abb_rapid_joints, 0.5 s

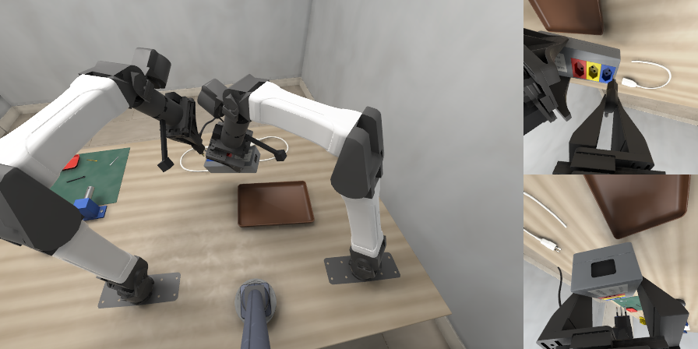R joints 50 25 66 68 92 -25, 352 13 159, 25 25 -93, -94 28 -18, 68. L joints 20 0 88 60 76 10, 377 137 215, 41 -40 -82, 31 91 -28, 16. Camera -85 -7 639, 62 -6 -79, -9 -100 0
T_ROB_R: MoveAbsJ [50.3,25.1,65.7,68.4,91.8,-25.4], vmax, fine, tool0;
T_ROB_R: g_MoveTo 67.7;
T_ROB_L: MoveAbsJ [19.6,0.0,87.7,59.9,76.5,9.6], vmax, fine, tool0;
T_ROB_L: g_MoveTo 16.0;

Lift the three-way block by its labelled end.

T_ROB_R: MoveAbsJ [50.3,25.1,65.6,68.5,91.9,-25.4], vmax, fine, tool0;
T_ROB_R: g_MoveTo 57.7;
T_ROB_L: MoveAbsJ [22.3,0.9,90.4,55.0,77.9,11.5], vmax, fine, tool0;
T_ROB_L: g_MoveTo 6.0;
